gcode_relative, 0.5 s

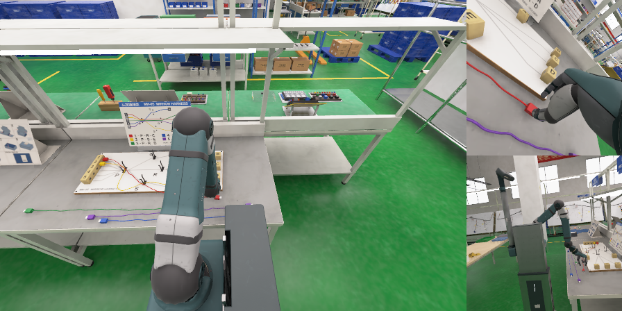R 23 -435 884, -1 0 -100, -11 -99 0, 19, tips 15 23 124, 15 70 125, 7 44 74. Base. Head -92 46. Camera -62 92 1709, -2 -70 -72, -100 3 0

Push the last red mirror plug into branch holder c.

G91 G1 X0.7 Y-0.2 Z-41.0 A0.0 B0.0 C0.0 S18.7
